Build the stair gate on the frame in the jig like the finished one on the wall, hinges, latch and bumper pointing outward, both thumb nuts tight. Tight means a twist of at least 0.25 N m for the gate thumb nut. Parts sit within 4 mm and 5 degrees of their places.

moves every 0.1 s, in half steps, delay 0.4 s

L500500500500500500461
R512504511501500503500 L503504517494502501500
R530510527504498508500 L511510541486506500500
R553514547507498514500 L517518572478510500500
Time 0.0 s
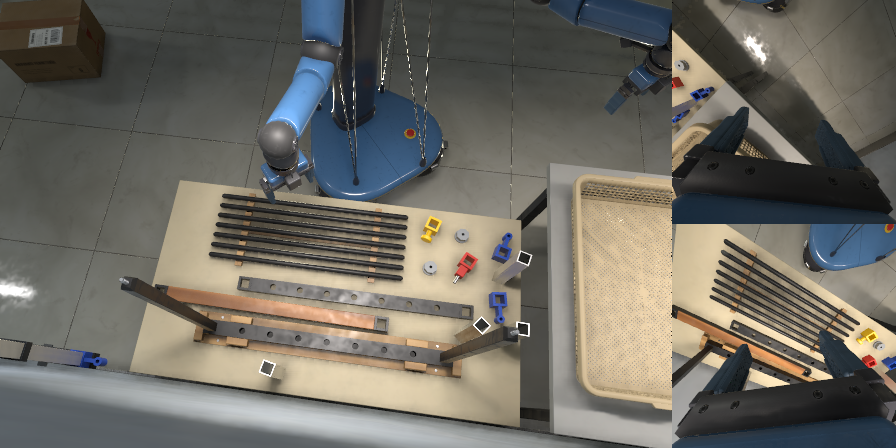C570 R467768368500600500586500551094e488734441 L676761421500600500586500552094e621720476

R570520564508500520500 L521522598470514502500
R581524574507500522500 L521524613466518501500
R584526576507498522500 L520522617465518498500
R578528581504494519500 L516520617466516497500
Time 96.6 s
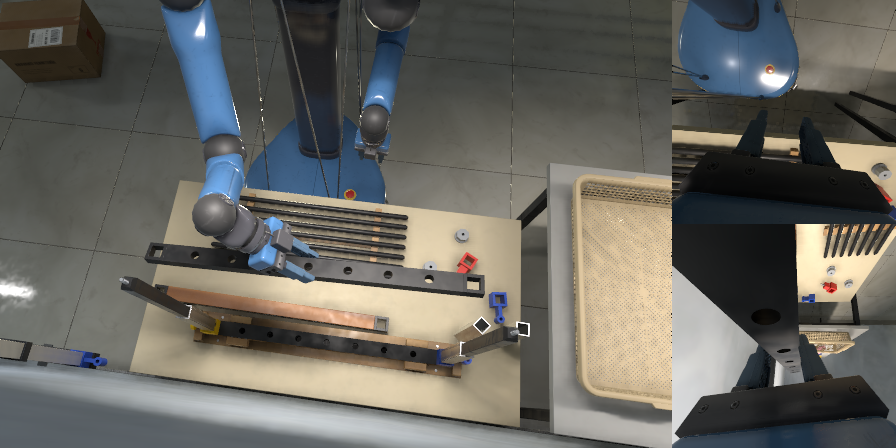C570 R483735310569568475515521597040e431747384 L521824418502600507597500478046e538752491

hold
hold
R502466501501498498500
R507436500501496498500
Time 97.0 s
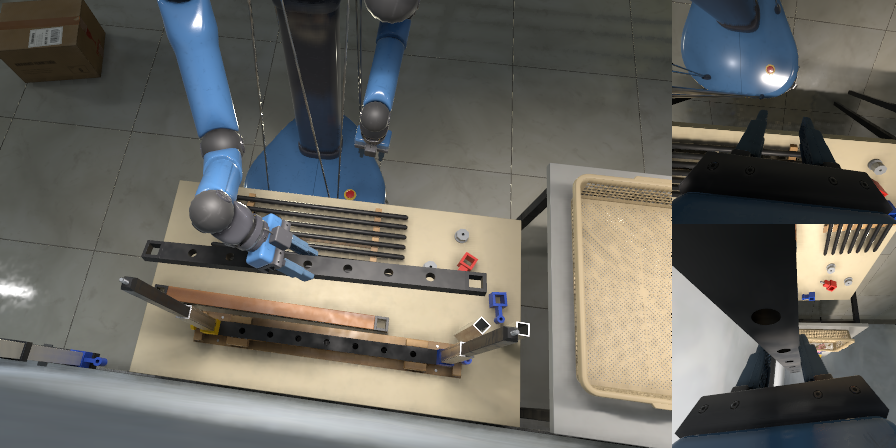C570 R483733310569568475515521597040e431745385 L521822418502600507597500477046e538750491

R525410502506490499500
R544398506512486501500
R567396501516486501500
R580402496518486502500
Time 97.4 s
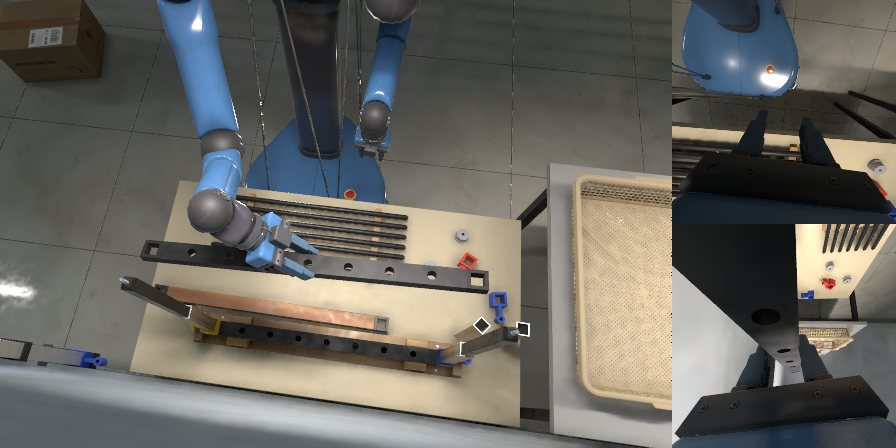C570 R483726310570568476514520597040e431742381 L521822418502600507597500478046e538750491

R572404483515490503500
R551406467511496502500
R514420447506504502500
R475438430504512501500
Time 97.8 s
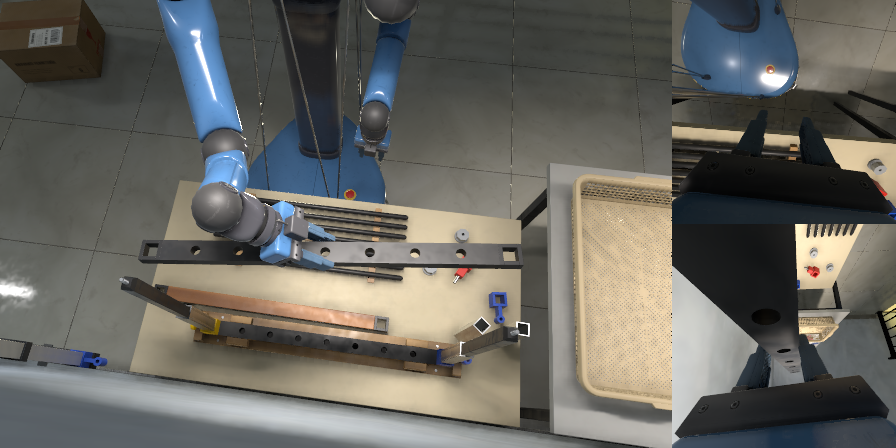C570 R497705310570571493502508600040e441720369 L521822418502600507597500478046e538750491

R441464419503518499500
R425490418500518500500
R433506435500514500500
R451510458500510500500
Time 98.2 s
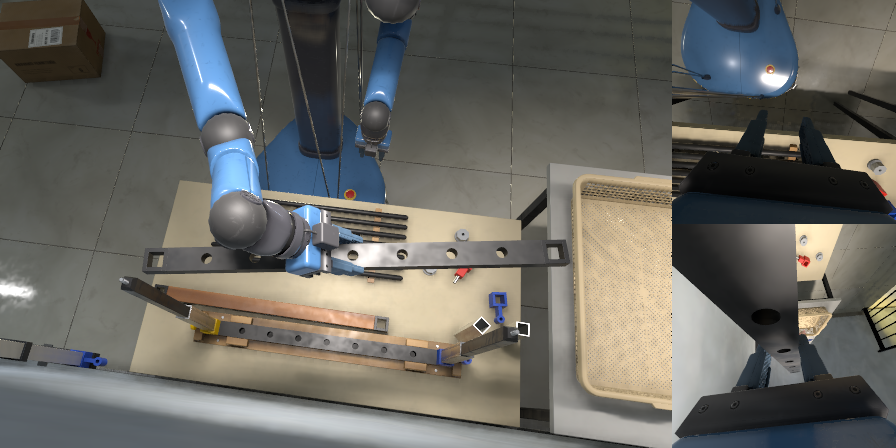C570 R502688299568573497503501600040e444693362 L522822418502600506597500477046e539750491

R475506480499506502500
R492500494
hold
hold
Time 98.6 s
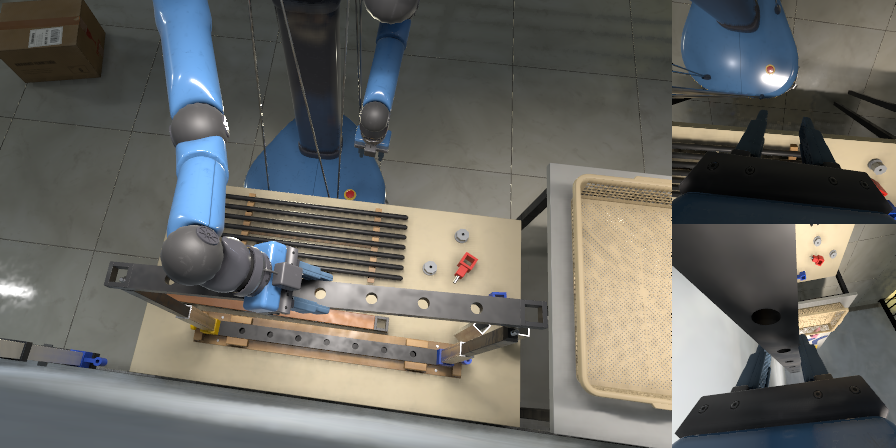C570 R489688285567573491513500599040e436683359 L521822418502600507597500477046e538750491

R497516501500500500500
R497534501502502501500
R499536502
R501528503
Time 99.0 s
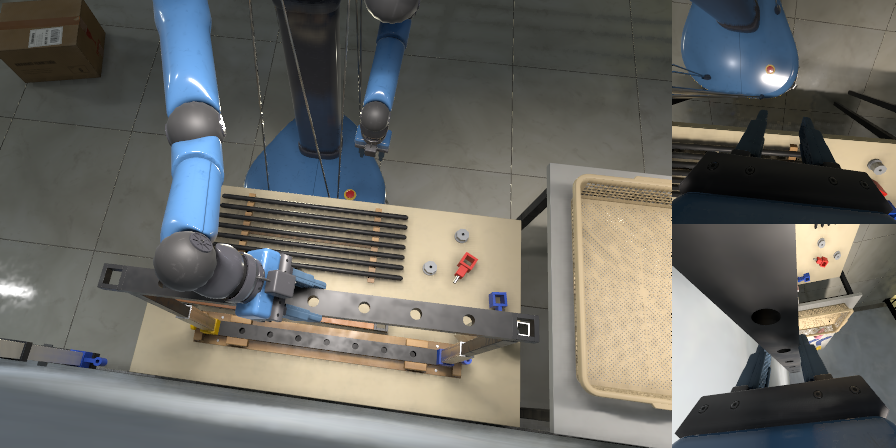C570 R488689284567574490514500599040e435683359 L522822418502600507597500477046e538750491

R501522503
R499518502
R499516502
R499516502
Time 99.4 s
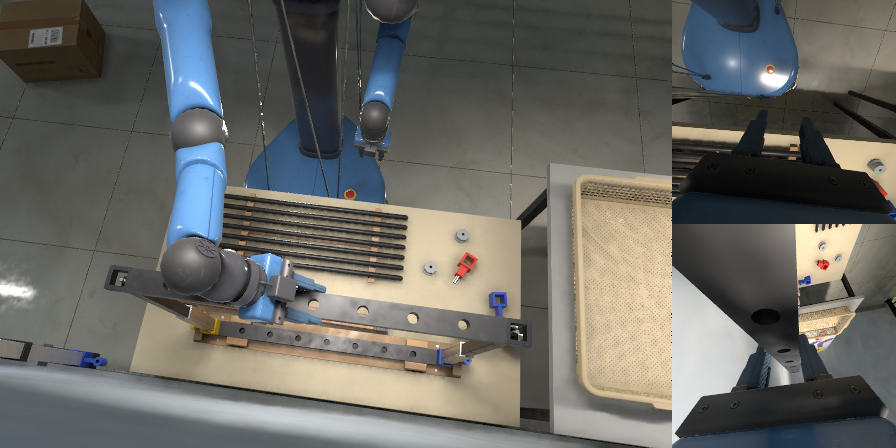C570 R488697284566574490515500599040e436690360 L521822418502600507597500477046e538750491

R499518502
R499520502
R499532502
R499552502
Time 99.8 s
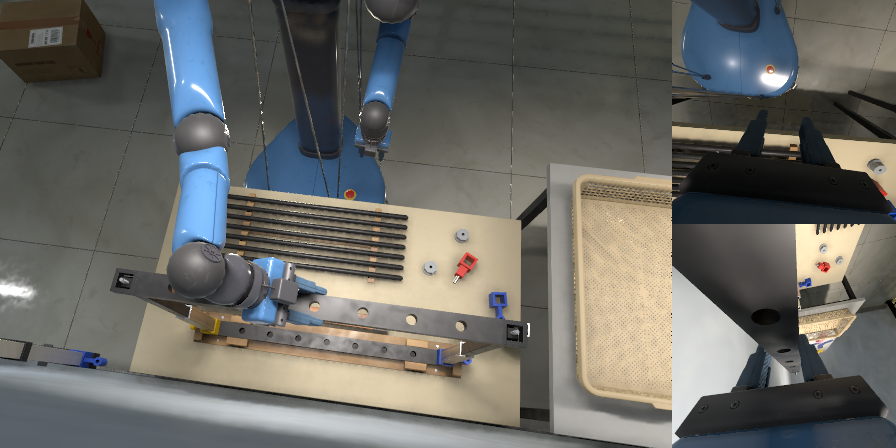C570 R488701284566574490515500599040e435694360 L521822418502600507597500477046e538750491

R499572502
R499586502
R499594502
R499594502
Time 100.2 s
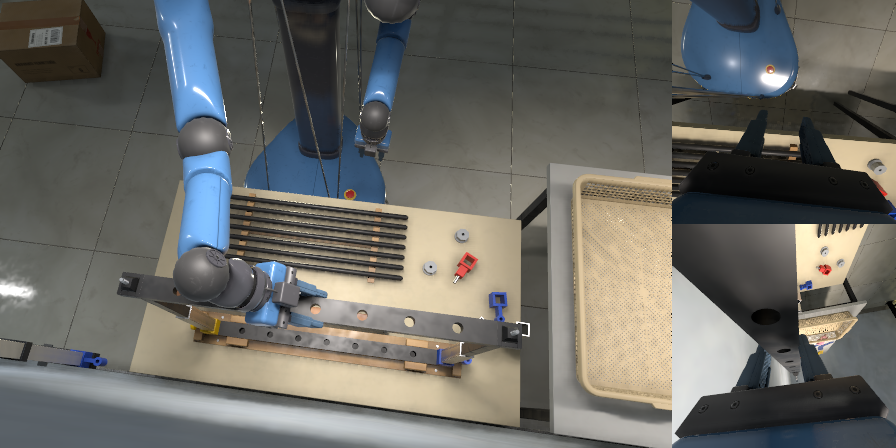C570 R488710284566574490515500599040e435700361 L521822418502600507597500477046e538750491

R499592502
R499586502
R499568502
R499544502
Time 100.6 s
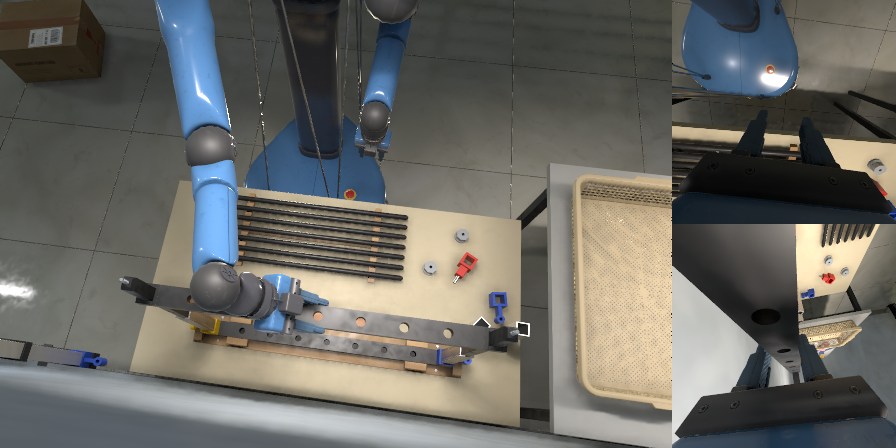C570 R488731284566574490515500599040e434713364 L521822418502600507597500477046e538750491

R499520502
hold
hold
hold
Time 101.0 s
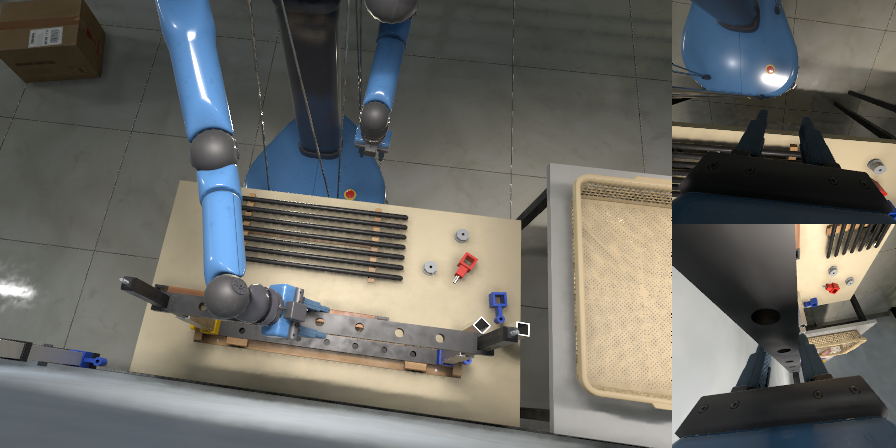C570 R488748284566574491515500599040e434719367 L521822418502600507597500477046e538750491

hold
hold
hold
hold
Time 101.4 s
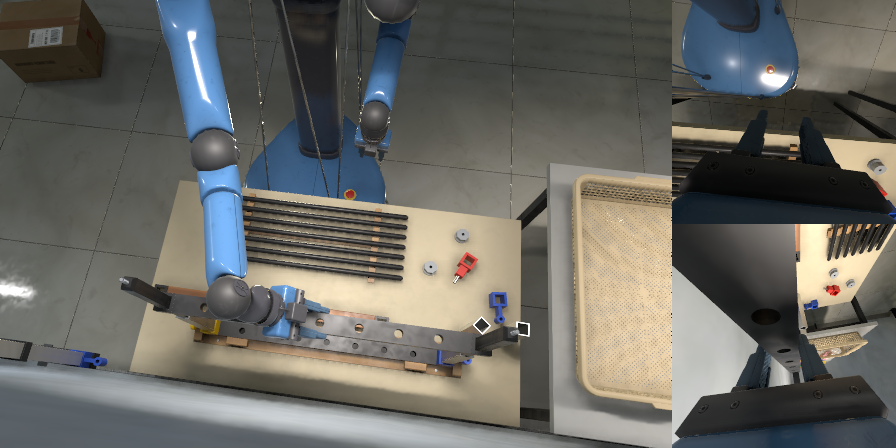C570 R488748284566574490515500599040e434719367 L521822418502600507597500477046e538750491

hold
R499498502 L500504500
R499510502e501514498 L500514500e497516501
R499526502e501530498 L501528503e499532502
R500540500e500540500 L501542503e499540502
R500546500e500542500 L500552500e500542500
R499542502e500540500 L500546500e501542498
R499538502e500540500 L500540500e500540500
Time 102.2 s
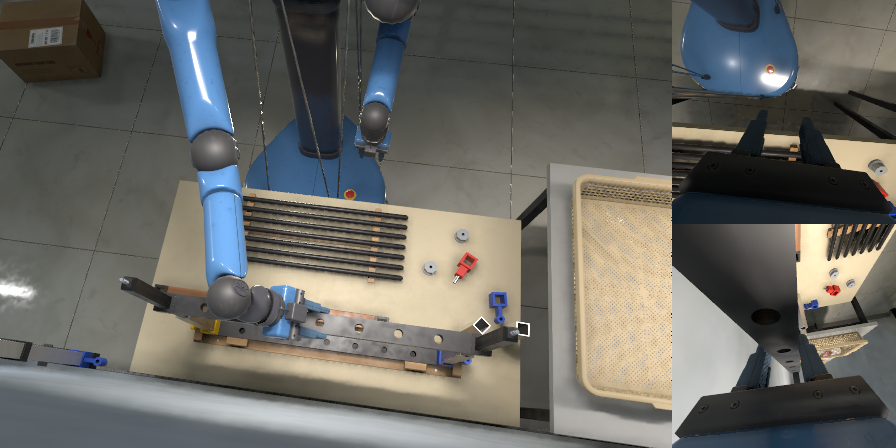C570 R488751284566574490515500599040e434723367 L521824418502600506597500477046e538754491

R499534502e500538500 L499536502e500538500
R499532502e500538500 L499534502e500538500
R499534502e500538500 L499538502e500538500
R499534502e500536500 L500536500e499538502
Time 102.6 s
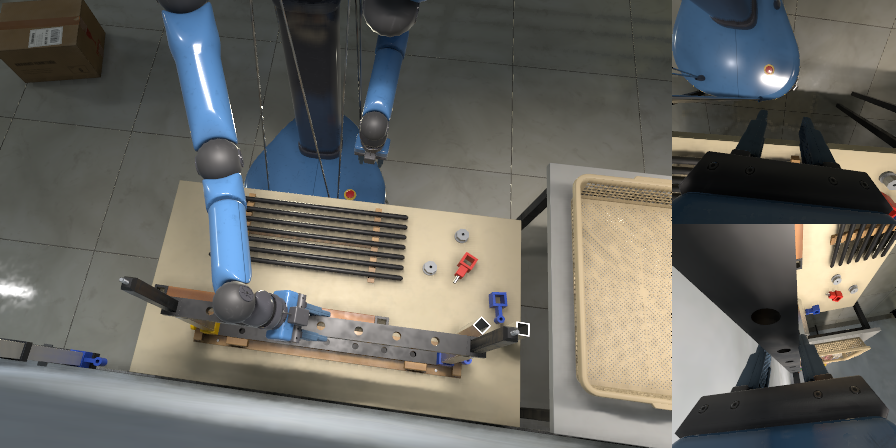C570 R488761284566574491515500599040e434732367 L522835418502600507597500477046e538763491

R499532502e501536498 L500534500e499538502
R499524502e501534498 L500528500e501538503
R499510502e501522498 L499514502e501526503
hold
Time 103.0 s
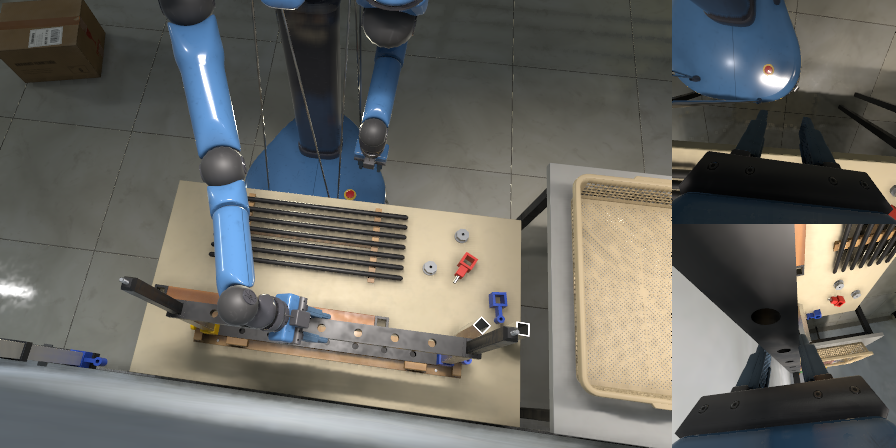C570 R488770284566574490515500599040e434741367 L521844418502600507597500478046e538772491

hold
hold
hold
R500500500500500500514
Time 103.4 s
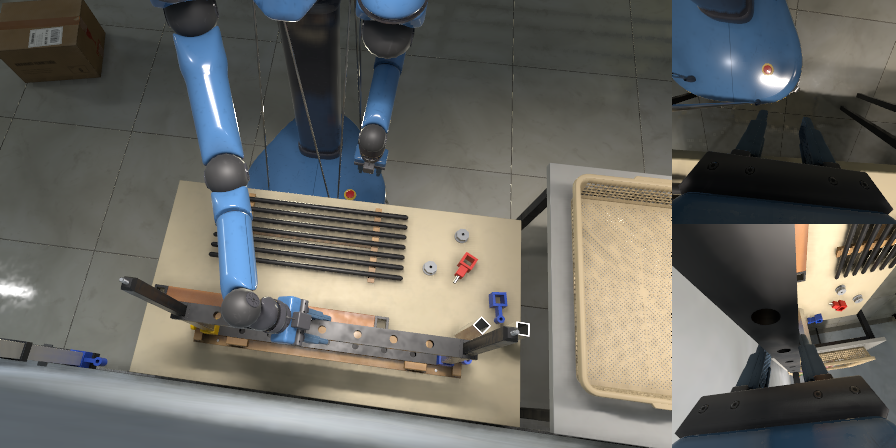C570 R488775284566575491515500599040e434746367 L521848418502600507597500478046e538777491

hold
hold
R499500502
L501500498
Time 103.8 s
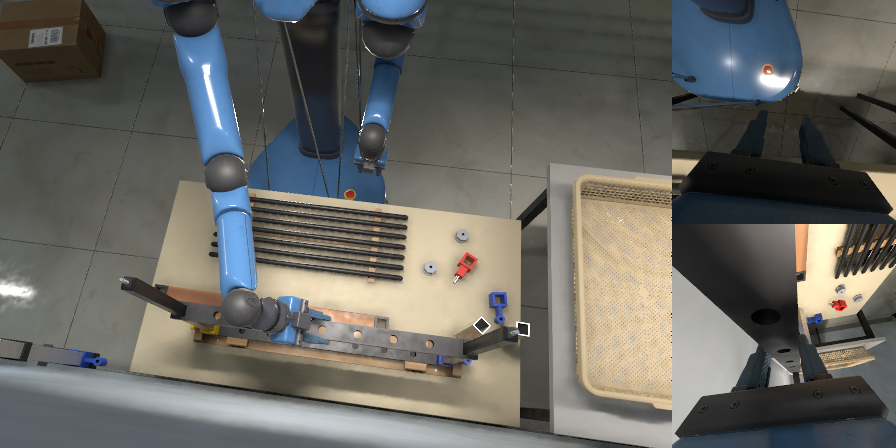C570 R488775284566575491515500599040e434745367 L521848418502600507597500478046e539777491

R500480500 L506496480495494497500
R502452501 L513490456487486494500
R498438503499502502500 L521478425481482489500
R494440506499504502500 L530466402474480485500
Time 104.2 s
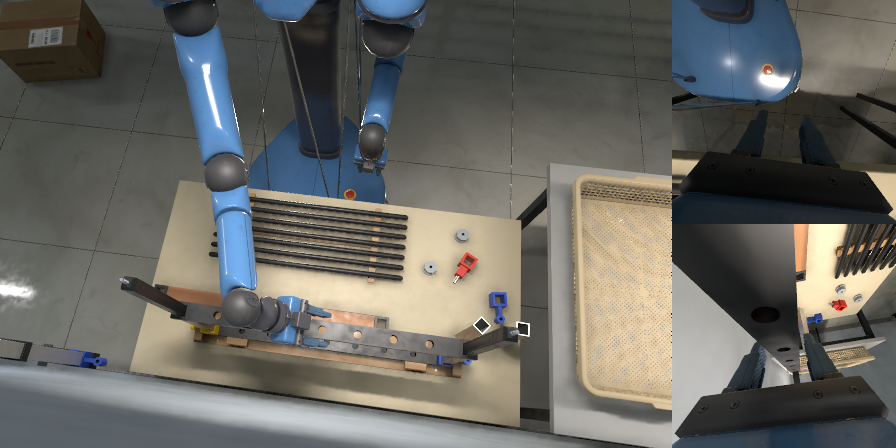C570 R488774284566574490515500599054e434745367 L521848418502600506597500477046e538777491

R483454510499512502500 L533456390470480484500
R468476519497524501500 L535450386467482485500
R452498535497532501500 L537450388465482484500
R442508550497536501500 L538454390465482484500
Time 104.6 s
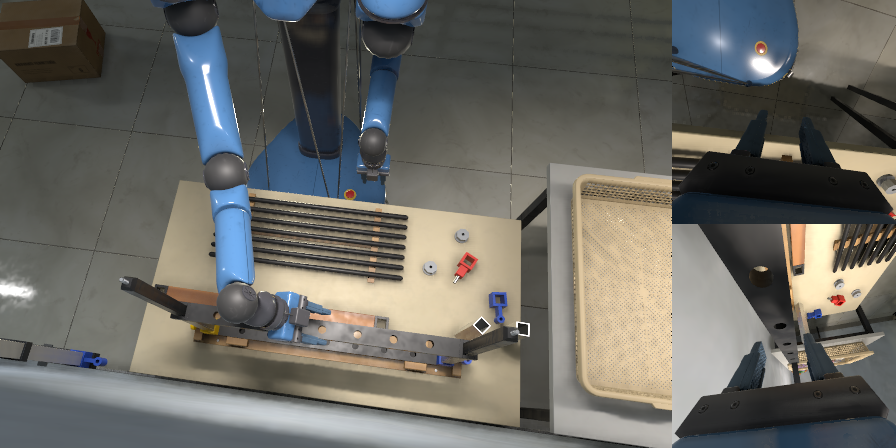C570 R487762285565575489516501599054e434743366 L526844403510599493599490491046e533782485

R433518564498540499500 L538460390466480487500
R424530577499544497500 L541466385463478487500
R419538585501544498500 L546472381463476487500
R418540590503542499500 L549476381462476489500
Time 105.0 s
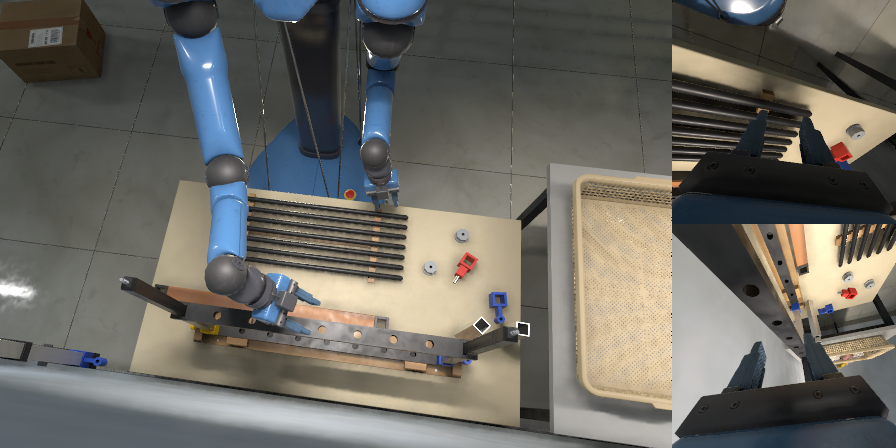C570 R478760292560575472539503592054e431760374 L534833377524593471597478509046e529790473

R420544591506538499500 L552478383463478490500
R421550589508538498500 L554478384465478491500
R423554590510536499500 L555478385464480493500
R424558591512534501500 L558476389464482493500
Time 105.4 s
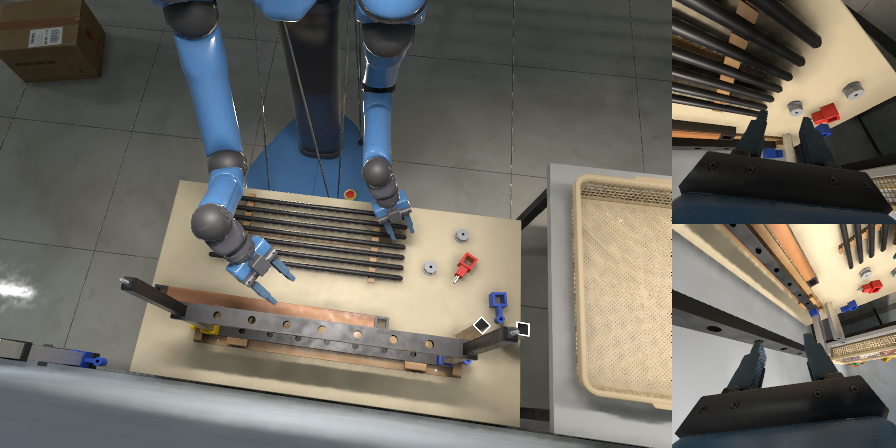C570 R460767310548574453567503574054e425780393 L545827351539579452591476533046e526796458

R427564591514534500500 L561472391467484492500
R431568591517532500500 L561468394467484495500
R435572594519530501500 L561466399467488495500
R441576595522530503500 L559464405467490495500
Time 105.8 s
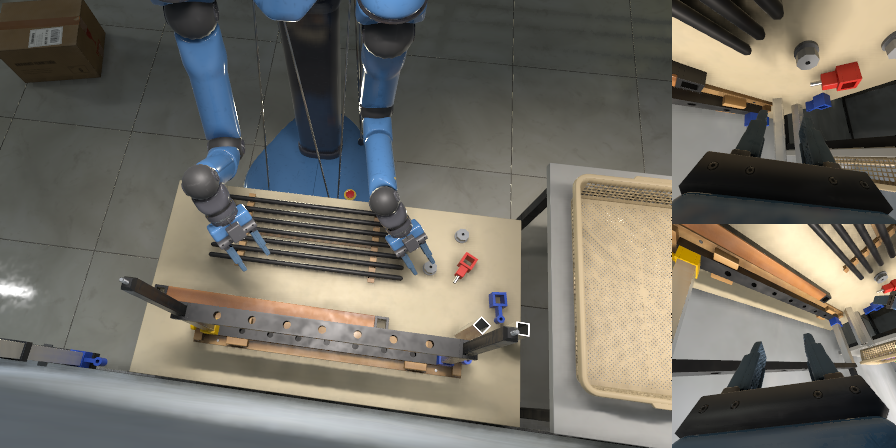C570 R443778331535577446585498553054e420793415 L557821326552562440583482553046e524799439

R448578595525528502500 L552468422471494497500
R455582600526524501500 L538476444476498496500
R462584602526522501500 L522486467485500497500
R471582604528522502500
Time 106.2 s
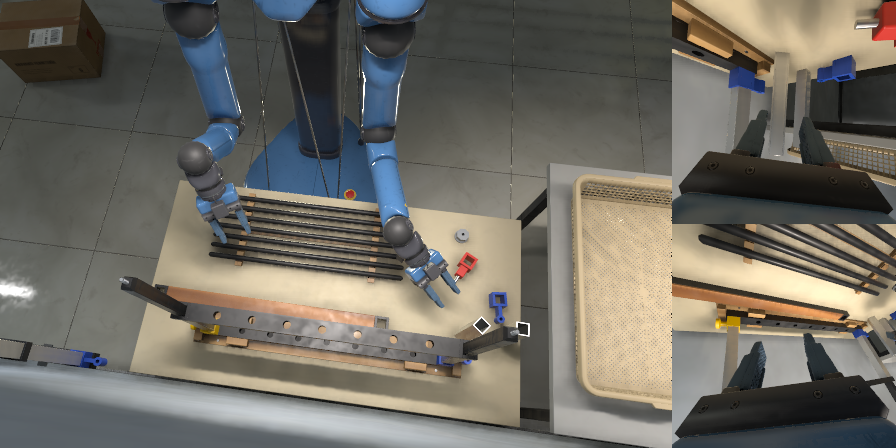C570 R428794351522584450595492530054e418799439 L571814303560543433576493564046e526799421

R479580604528518502500
R486580606528516502500
R492578608528514502500
R497574611528512502500
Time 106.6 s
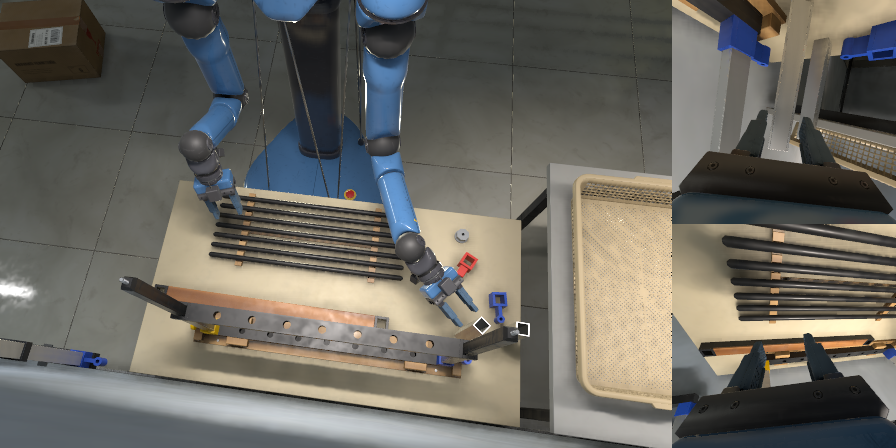C570 R419814377513593467599489508054e420798463 L577810295562534429575500566046e528798415

R501570614527510503500 L500500500
R502566615525506505500
R502562612522504507500
R500556611520502509500
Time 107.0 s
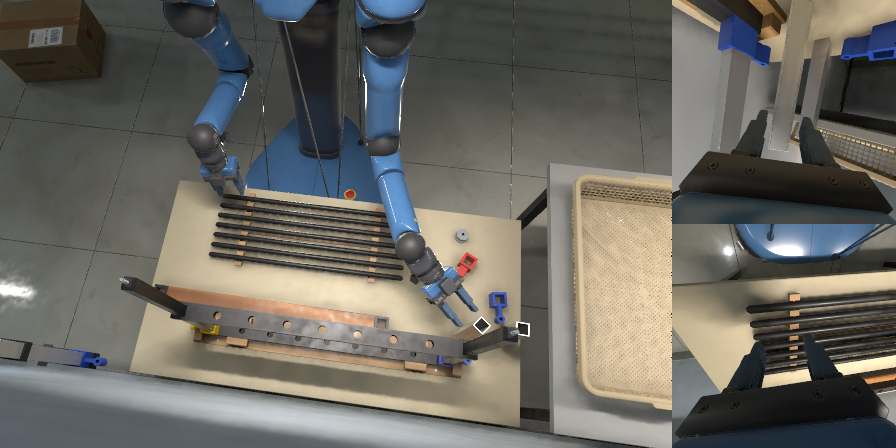C570 R418829398510598484599489497054e423792484 L577810295562534429576500566046e528798415

R497544594518498509500 L500500500
R495530569512496508500
R497518541507498504500
R499506516
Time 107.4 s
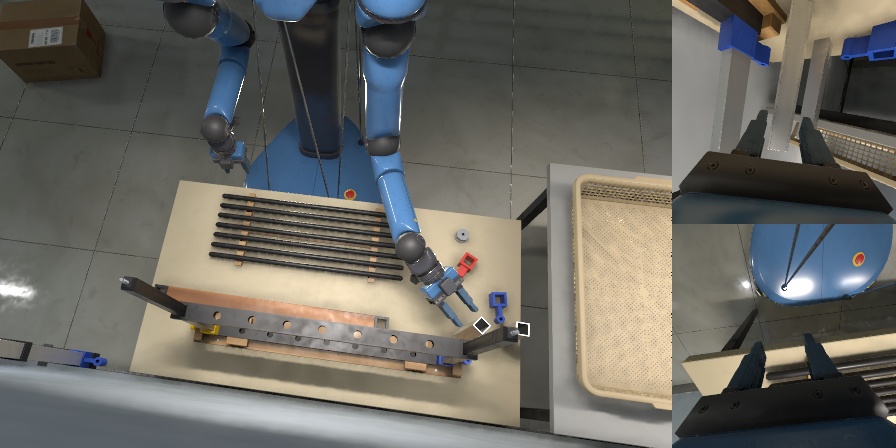C570 R418844424505600501600495492054e424782502 L577810295562534429576500566046e528798415

hold
R500500500
hold
L504508493
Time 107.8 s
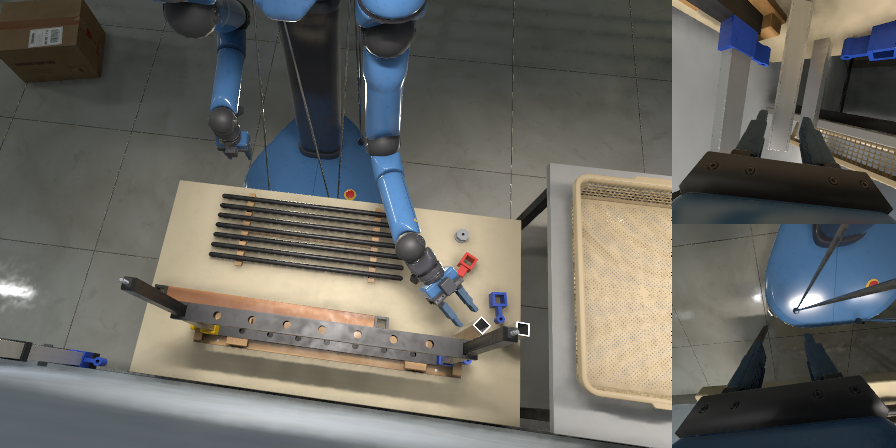C570 R417848434501600507600500493054e422777509 L577810295562534429576500566046e528798415

L514526483499500502500
L520534477
L517532478
L514528483
L513524487
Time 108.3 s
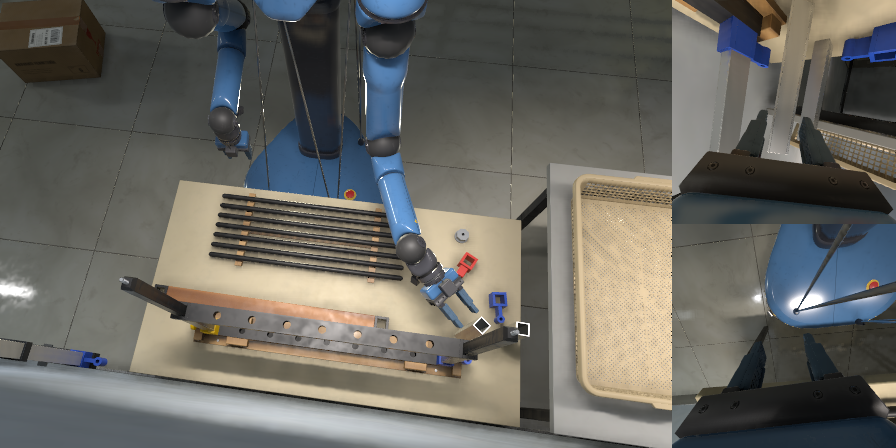C570 R417848434501600507600500493054e422777509 L579813293562534429575500566046e528797413

L511518491
hold
hold
L497498501500498500460
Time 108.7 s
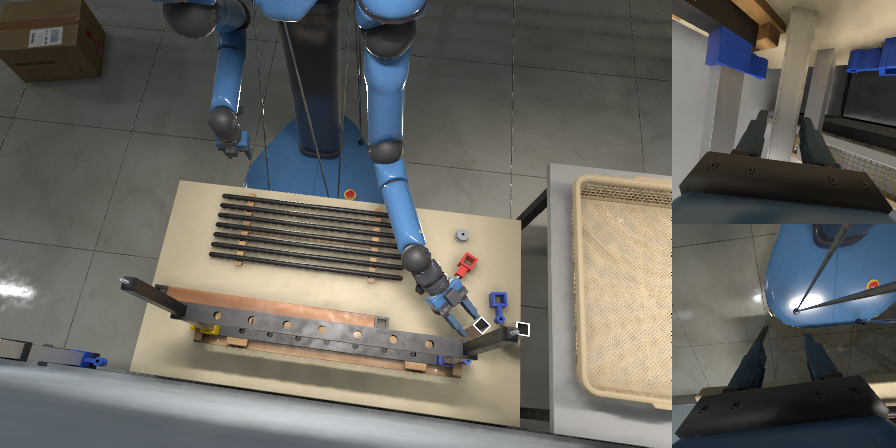C570 R417848434501600507600500493054e422777509 L582820289562534429575500566046e530796409

L499498502500498500460
L500500500500500500460
L500500500500500500460
L500500500500500500490
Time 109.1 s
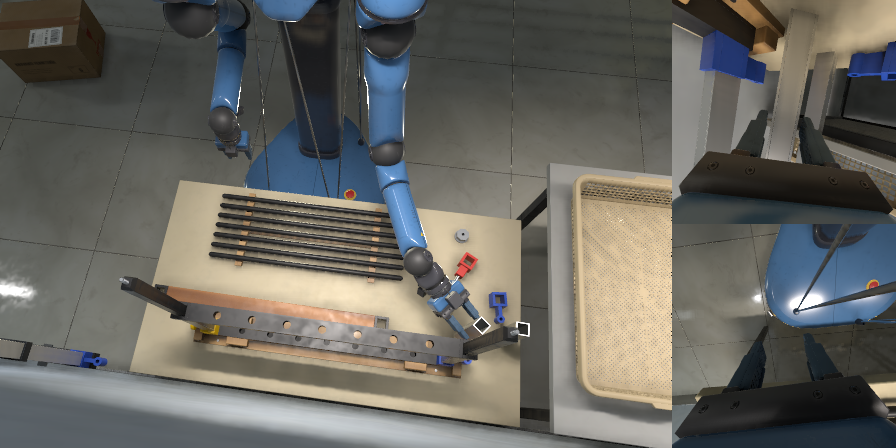C570 R417848434501600507600500493054e422777509 L583821288562534429575500566046e530796408

L500500500500500500490
L500500500500500500490
hold
hold
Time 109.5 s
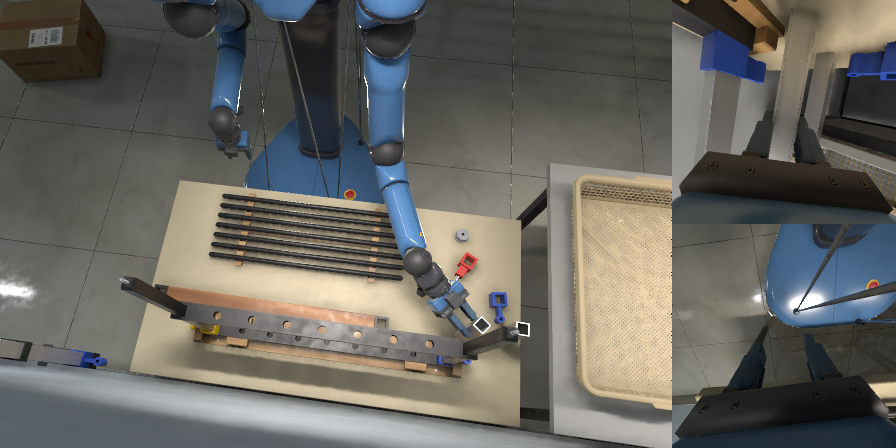C570 R417848434501600507600500493054e422777509 L583820288562534430575500566031e530796408

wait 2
L500474500
L501444498
L504418493497500501500
L507402490493498503500
L514392483488496504500
L523384477484496506500
L525382473482496509500
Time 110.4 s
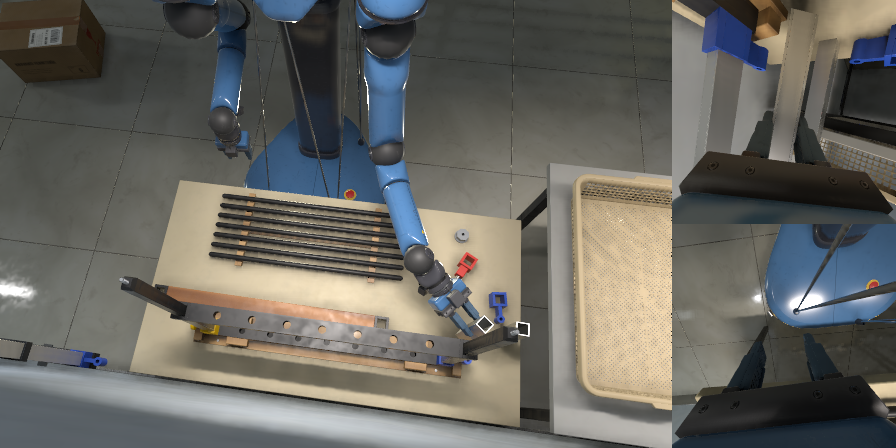C570 R417848434501600507600500493054e422777509 L583810288562534429575501566031e530796407

L527380475480496508500
L526380476480498508500
L523378480480498508500
L522378481481500507500
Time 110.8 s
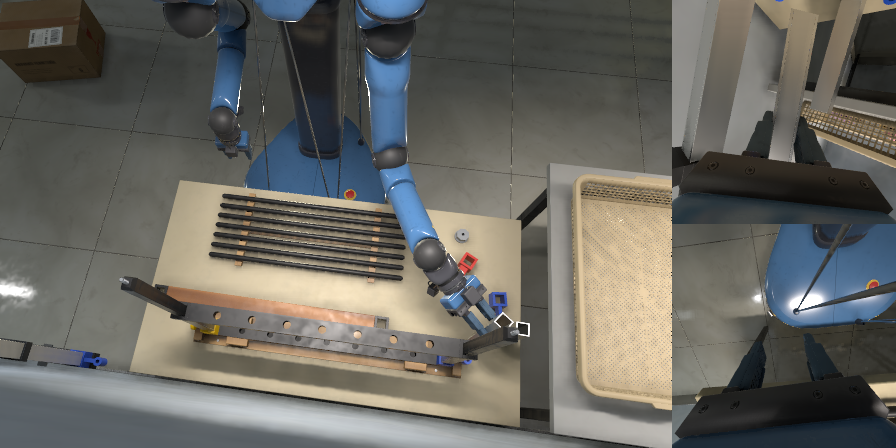C570 R417848434501600507600500493054e422777509 L587785283562530428573513568031e533793399

L519378482481504507500
L517378485481506507500
L514378486484508506500
L509376487486510503500
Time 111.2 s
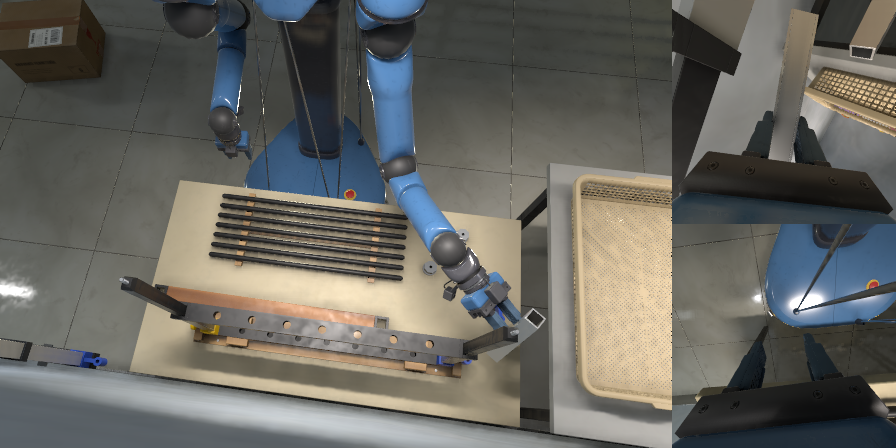C570 R417848434501600507600500493054e422777509 L593758278561523424571527565031e538786388

L506376487488512499500
L499376487489516498500
L493376488491518496500
L486378488493520493500
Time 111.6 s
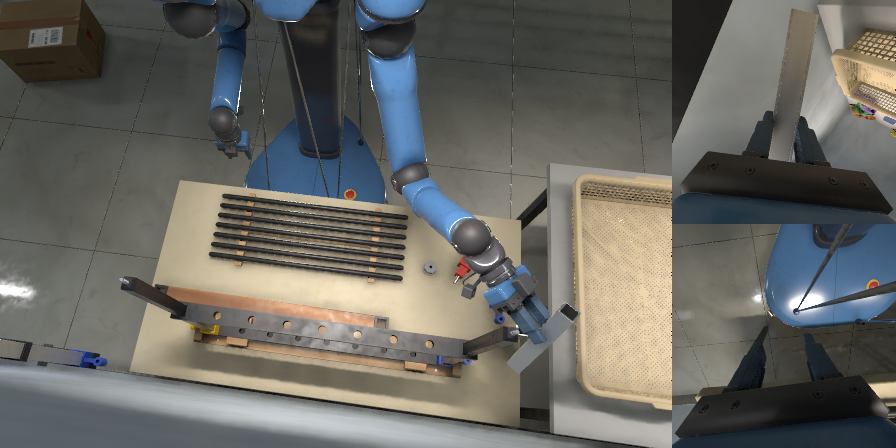C570 R417848434501600507600500493054e422777509 L596731275556516418573538557031e544777377

L479378488498524489500
L471380490500526486500
L461380490501528484500
L452386492506532480500
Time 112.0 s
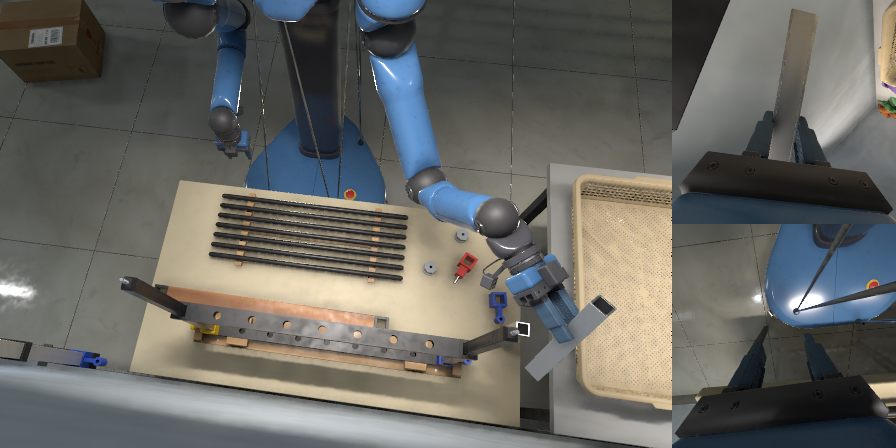C570 R417848434501600507600500493054e422777509 L595703272544509411581538544031e552764366

L445390496511534476500
L437402504517538475500
L432418508521540476500
L437448511524538478500
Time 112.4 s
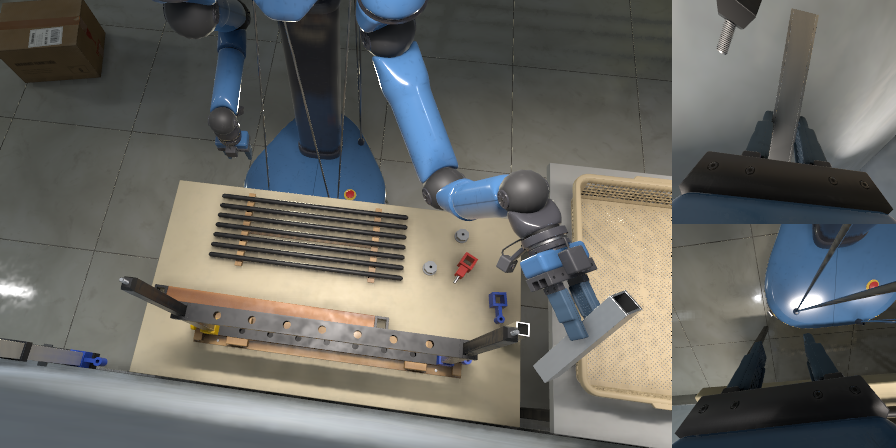C570 R417848434501600507600500493054e422777509 L586677269524507403593526525031e558745357

L448476513526534479500
L466496511522526486500
L483506508517516492500
L492506504509508497500
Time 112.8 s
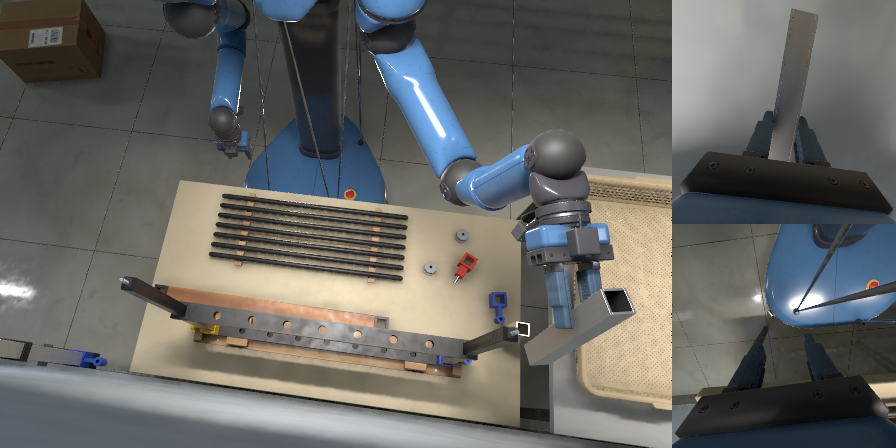C570 R417848434501600507600500493054e422777509 L572660270498521402600506499031e562723351

hold
hold
L500518500501498503500
L500536500
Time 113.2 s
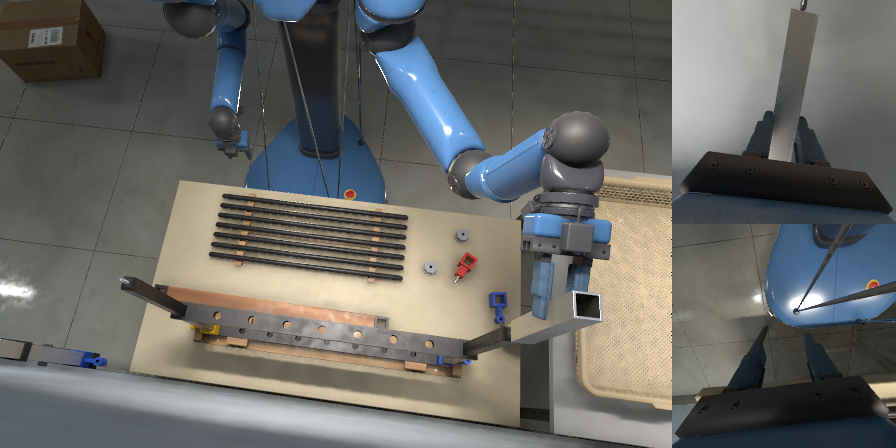C570 R417848434501600507600500493054e422777509 L567660272486534407599499485031e564715351

L500540500
L500532500
L500524500
L499520502
